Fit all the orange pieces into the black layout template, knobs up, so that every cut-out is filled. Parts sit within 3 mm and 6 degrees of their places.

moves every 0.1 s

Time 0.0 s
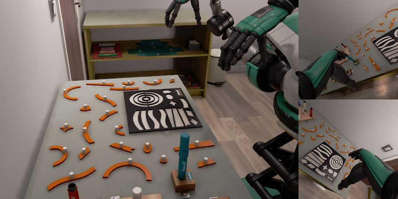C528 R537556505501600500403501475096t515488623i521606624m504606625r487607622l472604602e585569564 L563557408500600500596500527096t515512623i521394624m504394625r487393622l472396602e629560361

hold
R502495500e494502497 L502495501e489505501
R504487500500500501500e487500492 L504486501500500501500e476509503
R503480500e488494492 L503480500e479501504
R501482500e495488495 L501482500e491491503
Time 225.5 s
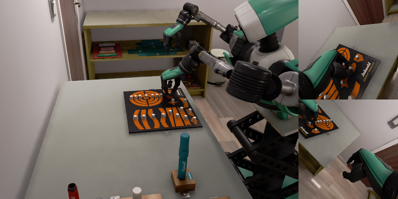C528 R533608583501600501408501460015t515525624i515568625m506544574r491540565l479539559e619600628 L525629505494600500594506466000t516465625i517443626m506455564r490458557l478459552e570573413

Lt500498500i500501500
L500498500t500501500i500499500
Lt500501500i500499500
Lt500502500i500498500
Lt500502500i499498500
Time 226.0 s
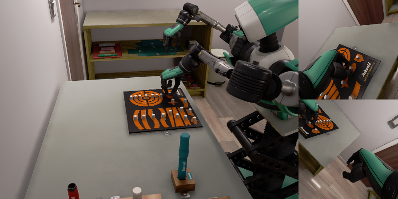C528 R533608583501600501408501460015t515525624i515568625m506544574r491540565l479539559e619600628 L525628505494600500594506466004t515467625i517441626m506455564r490458557l478459552e570573413

Lt500506499i499494499m500500502r500500502l500500502
Lt500508499i499490499m500502504r500500503l500501504
Li499492499m500501503r500501504
Lm500502505r500500504l501502503
L501499500t500501500r500500502l501501503
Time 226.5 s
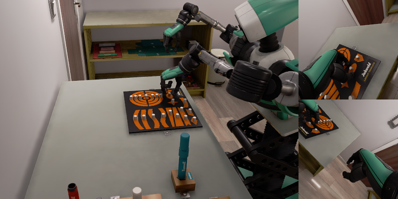C528 R533608583501600501408501460015t515525624i515568625m506544574r491540565l479539559e619600628 L525628505494600500594506466016t515475624i515432625m506457568r490458562l478460556e570573413

L501492499t500505500i500494500m500501504r500500502l501501503
L501482498t500511500i500489500r500500502
L504471487t500512500i500488500m500499502
L508464473m500498502r500501501
L512462461r500501501e528490466
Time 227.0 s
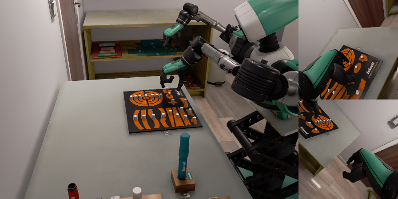C528 R533608583501600501408501460015t515525624i515568625m506544574r491540565l479539559e619600628 L526619500494600500594506466033t515487624i515419625m506457573r490458565l479461559e574570408

L513463455e533493462
L514464454r500501501e535496464
L514466455
L512471461
L510475467
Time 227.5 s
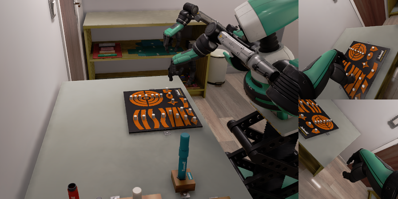C528 R533608583501600501408501460015t515525624i515568625m506544574r491540565l479539559e619600628 L533601478493600501594506466036t515488624i515418625m506456574r490460566l479461559e590569391

L507483477
L505489485
L502494492
hold
hold
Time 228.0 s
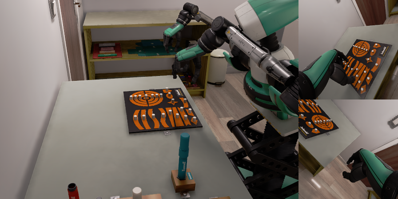C528 R533608583501600501408501460015t515525624i515568625m506544574r491540565l479539559e619600628 L535596471494600500594506466036t515488624i515418625m506456574r490460566l479461559e596570387

hold
hold
hold
hold
hold
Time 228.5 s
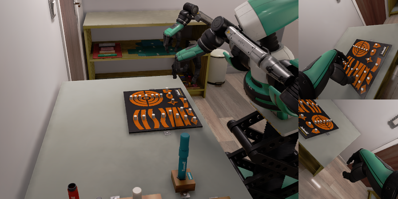C528 R533608583501600501408501460015t515525624i515568625m506544574r491540565l479539559e619600628 L535596471494600500594506466036t515488624i515418625m506456574r490460566l479461559e596570387

hold
hold
hold
hold
hold
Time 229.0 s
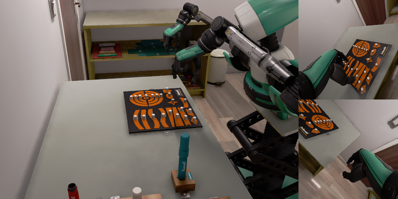C528 R533608583501600501408501460015t515525624i515568625m506544574r491540565l479539559e619600628 L535596471494600500594506466036t515488624i515418625m506456574r490460566l479461559e596570387

done
